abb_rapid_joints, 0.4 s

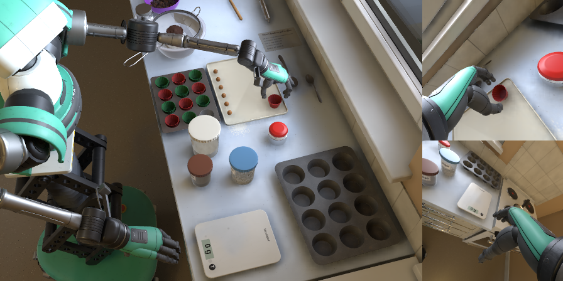R joints 27 146 -54 136 -44 13 163, 298 -436 193, 0 0 -100, 100 0 0, 96, tips 15 -12 123, 21 106 124, 4 106 125, -13 107 122, -28 104 102. L joints 72 8 -57 31 40 -54 26, 720 142 58, -1 0 -100, -100 -4 1, 58, tips 15 -11 125, 24 -84 126, 6 -83 125, -10 -41 66, -22 -39 59. Torso joints 351. Base. Camera 421 -931 1338, 4 58 -82, 99 -10 -2
T_ROB_R: MoveAbsJ [27.3,146.4,-54.1,136.4,-44.2,12.9,163.1], vmax, fine, tool0;
T_ROB_R: g_MoveTo 96.0;
T_ROB_R: Set_thumb [14.9,-12.0,123.1];
T_ROB_R: Set_index [21.1,105.7,124.2];
T_ROB_R: Set_middle [4.0,106.3,125.3];
T_ROB_R: Set_ring [-12.5,106.7,121.6];
T_ROB_R: Set_little [-28.1,104.4,102.2];
T_ROB_L: MoveAbsJ [71.6,7.6,-57.0,31.1,39.5,-53.6,25.7], vmax, fine, tool0;
T_ROB_L: g_MoveTo 57.8;
T_ROB_L: Set_thumb [14.8,-10.7,124.8];
T_ROB_L: Set_index [24.1,-83.6,125.5];
T_ROB_L: Set_middle [6.3,-83.5,125.2];
T_ROB_L: Set_ring [-9.7,-40.5,65.6];
T_ROB_L: Set_little [-21.5,-39.4,59.3];
Set_torso [351.1];
Set_base [0.0,0.0,0.0];

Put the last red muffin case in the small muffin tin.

T_ROB_R: MoveAbsJ [27.4,146.3,-54.2,136.3,-44.2,12.9,163.0], vmax, fine, tool0;
T_ROB_L: MoveAbsJ [71.9,7.2,-57.2,30.3,39.1,-53.2,26.1], vmax, fine, tool0;
T_ROB_L: g_MoveTo 58.1;
T_ROB_L: Set_thumb [14.8,-10.5,124.8];
T_ROB_L: Set_index [24.1,-83.7,125.5];
T_ROB_L: Set_middle [6.3,-83.6,125.2];
T_ROB_L: Set_little [-20.9,-39.3,58.6];
Set_base [0.0,-0.1,0.0];
